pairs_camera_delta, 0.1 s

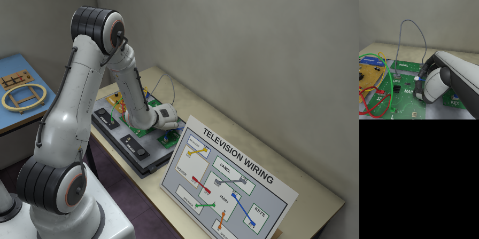R -98 10 1378, -27 33 90, 86 -34 38, 2, tips 24 49 155, 26 81 157, 9 63 90, -14 60 80, -31 59 73. Base. Camera 967, 0 -74 -67

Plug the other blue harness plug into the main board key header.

position x=+1 y=-7 z=-9 rotation rx=-0.4 ry=+0.0 rz=-2.6 grip=-2 thumb thumb_x=+1 thumb_y=+5 thumb_z=-2 index index_x=+1 index_y=-5 index_z=-1 middle middle_x=+0 middle_y=+1 middle_z=-1 ring ring_x=-1 ring_y=+0 ring_z=+0 little little_x=+1 little_y=+0 little_z=+0
